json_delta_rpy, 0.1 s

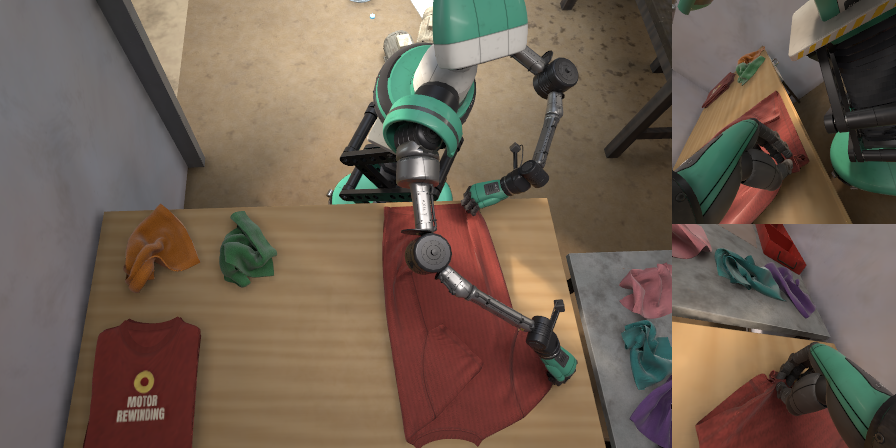R 609 -510 814, 1 1 -100, 99 -15 1, 0, tips 16 46 120, 21 60 124, 4 60 123, -13 61 122, -28 63 109. L 253 -159 851, -5 -3 -100, 86 50 -6, 0, tips 16 -44 122, 21 -58 125, 4 -56 125, -12 -52 122, -27 -54 109. Base. Camera 153 -925 2176, -17 36 -92, 90 43 0

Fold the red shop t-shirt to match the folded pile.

{"right": {"position": {"x": -0.8, "y": 0.1, "z": -0.3}, "thumb": {"thumb_x": -0.2, "thumb_y": 1.6, "thumb_z": 0.1}}}
